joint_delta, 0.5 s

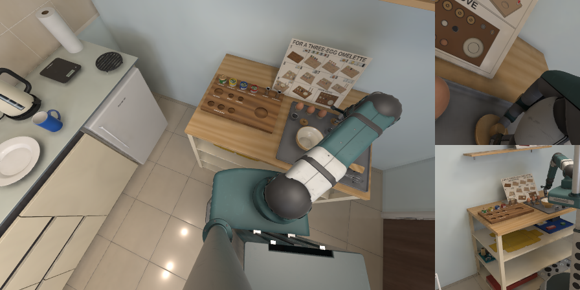R joints 44 73 67 3 0, 576 -484 892, 0 0 -100, 72 -70 0, 3, tips 15 33 124, 16 58 126, 7 44 69. Torso joints 800. Base. Camera -2 178 1727, 39 4 -92, 10 -100 0

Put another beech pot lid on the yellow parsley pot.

R498456534510502497t501506499i501494498m500500497 B500500500
